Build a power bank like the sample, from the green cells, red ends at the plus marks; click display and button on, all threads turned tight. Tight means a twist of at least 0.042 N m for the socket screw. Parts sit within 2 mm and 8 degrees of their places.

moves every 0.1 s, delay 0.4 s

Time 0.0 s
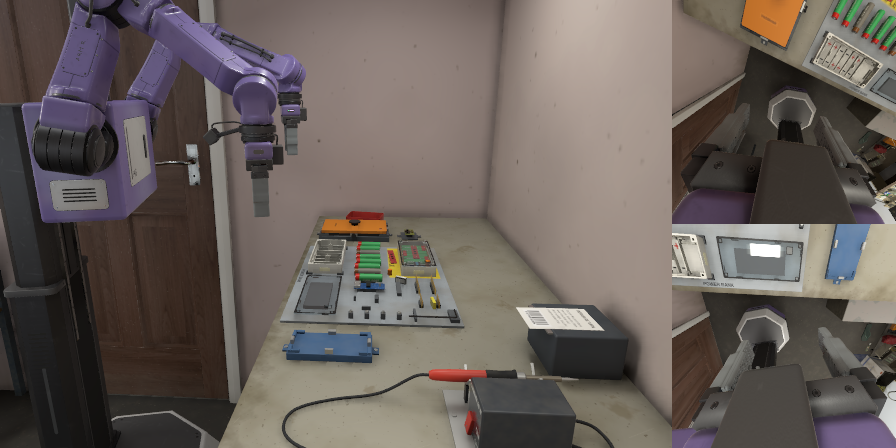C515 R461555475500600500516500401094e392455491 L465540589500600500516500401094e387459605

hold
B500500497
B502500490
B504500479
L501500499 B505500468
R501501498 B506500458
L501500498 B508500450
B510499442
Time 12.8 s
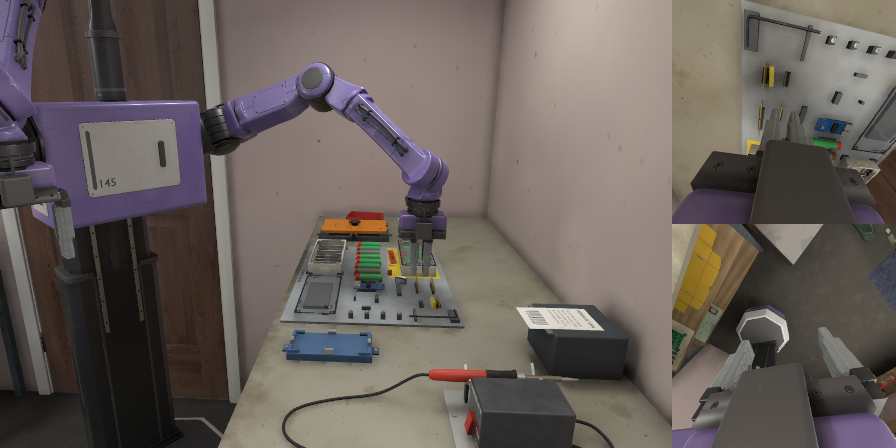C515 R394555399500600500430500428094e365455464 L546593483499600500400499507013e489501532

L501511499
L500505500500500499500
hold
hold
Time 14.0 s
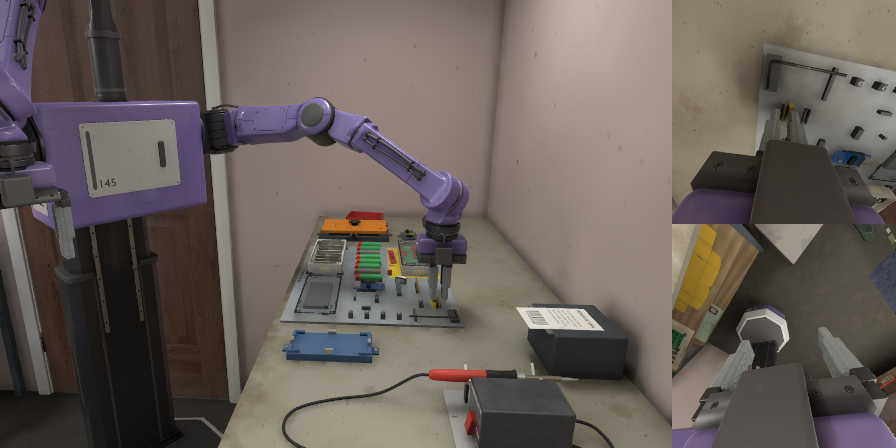C515 R394555399500600500430500428094e365456464 L551603476500600500400500507013e489516524

hold
L500500500500500500497
hold
L500500500500500500497
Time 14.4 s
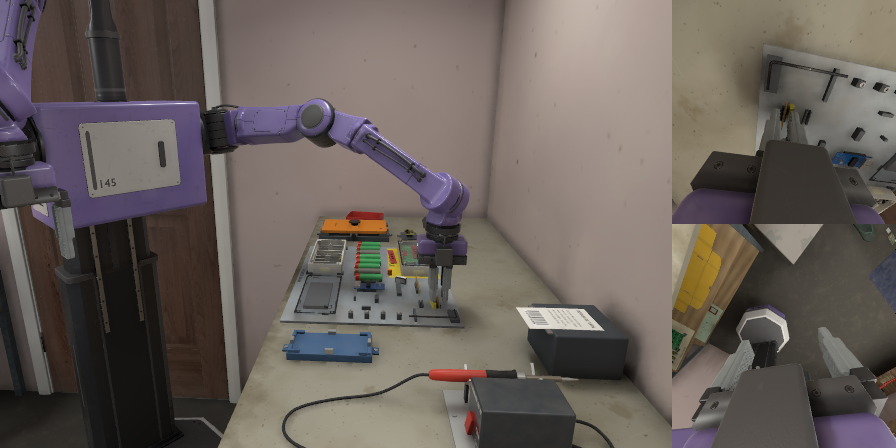C515 R393555399500600500430500428094e365456464 L551603476500600500400500507010e489516524

hold
hold
hold
L499490501
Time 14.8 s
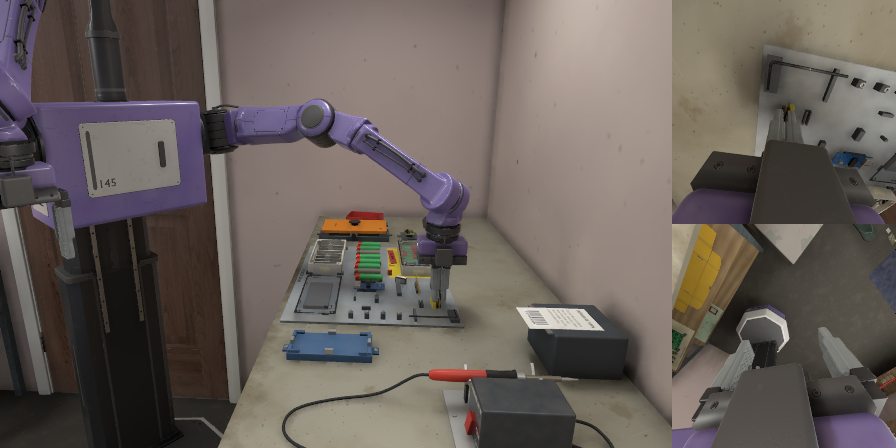C515 R394555399500600500430500428094e365456464 L551603476500600500400500507001e489516524

L497479503
L492470512
L484469522
L474477536
L466487546
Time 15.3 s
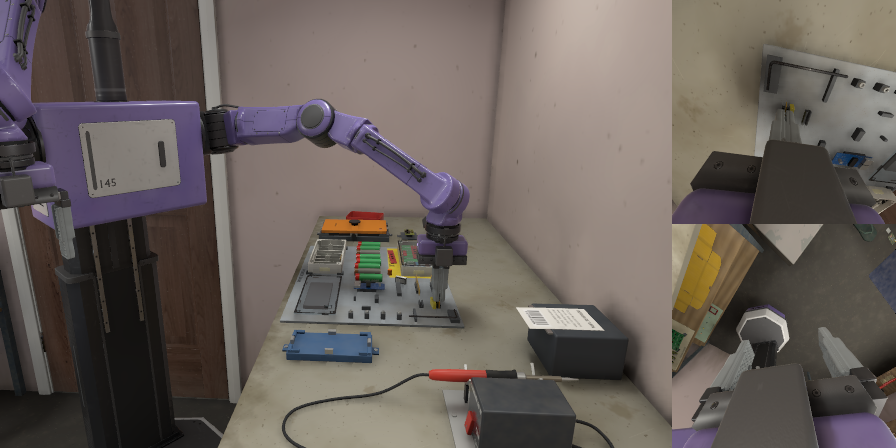C515 R394555399500600500430500428094e365456464 L551602476500600500400500508001e489513524

L460495553
L458499554e490462549
L458500554
L458501553
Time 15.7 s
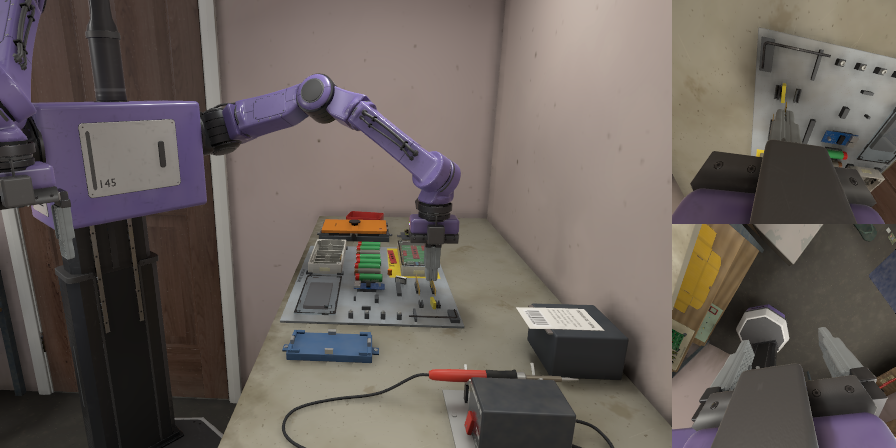C515 R393555399500600500430500428094e365456464 L545592485501600500400501507001e488495536

L458500554
L458500554
L459500554
L459501554
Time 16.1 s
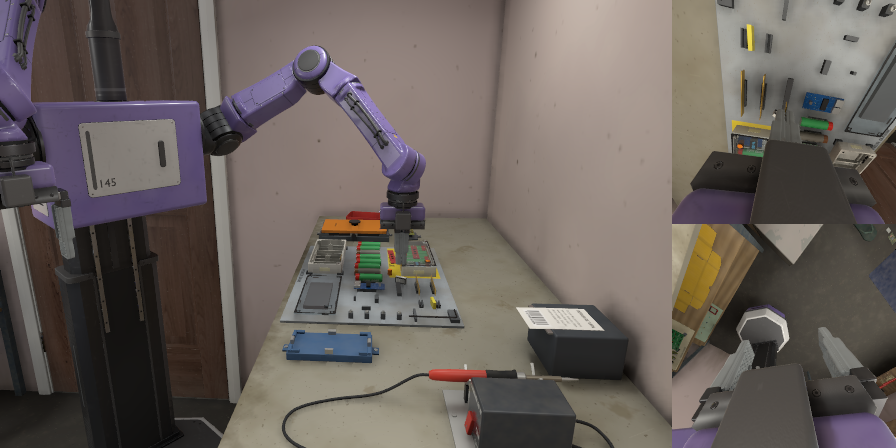C515 R394555399500600500430500428094e365455464 L530591504501600499400501507001e484482553

L459501555
L459500555e469477521
L459500554e467475509
L459500554e467472491
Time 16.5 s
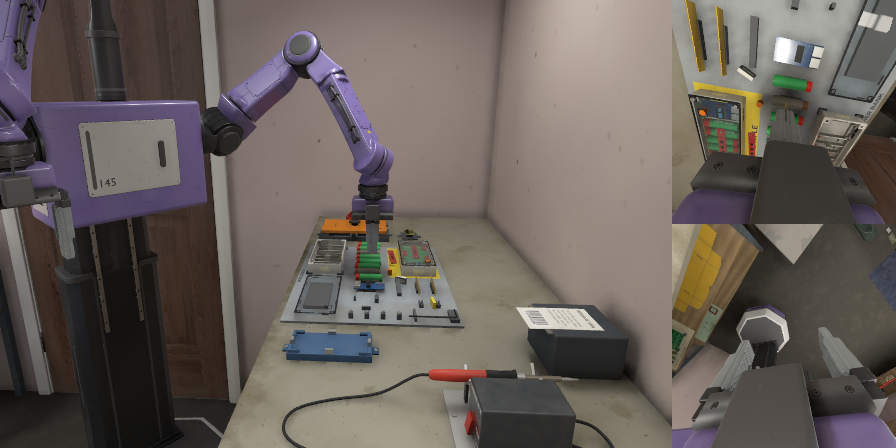C515 R393555399500600500430500428094e365455464 L516591523500600499400501507001e476474566

L460500554e469473478
L462500552e474478475
L468505545e486488484
L474511536e498498495
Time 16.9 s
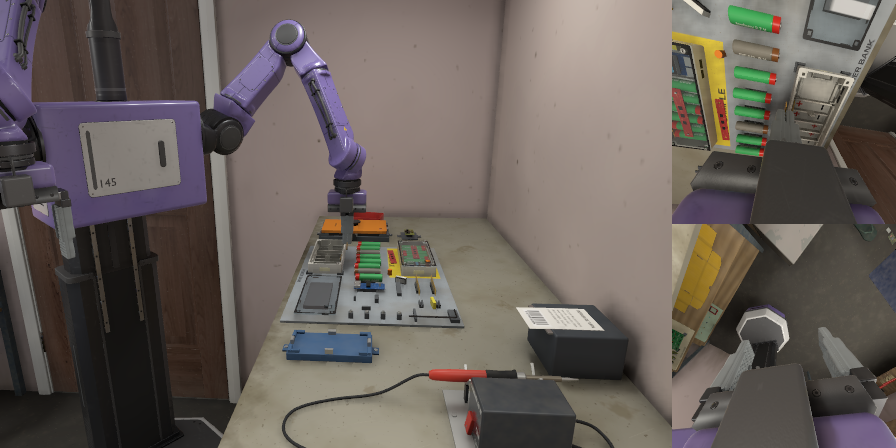C515 R394555399500600500430500428094e365455464 L501592542500600499400500508001e464465571

L484517524e511506500
L492519513e517510499
L498515504
L500509500
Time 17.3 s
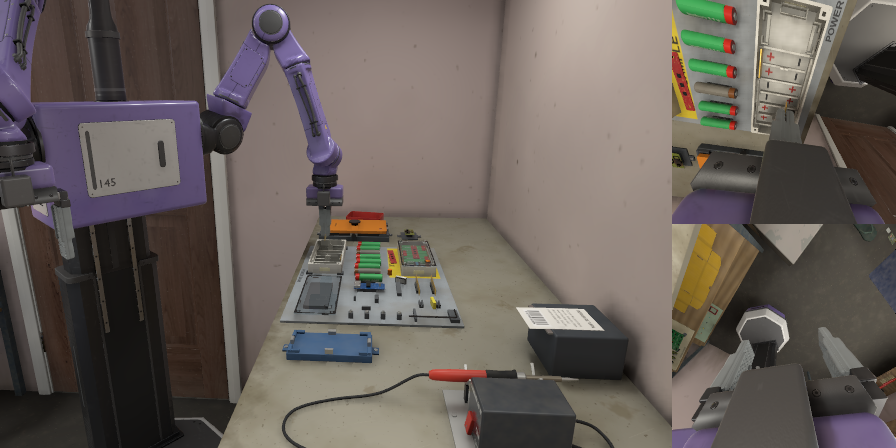C515 R393555399500600500430500428094e365455464 L488593559500600499400500507001e458460565

L500504499
hold
hold
hold
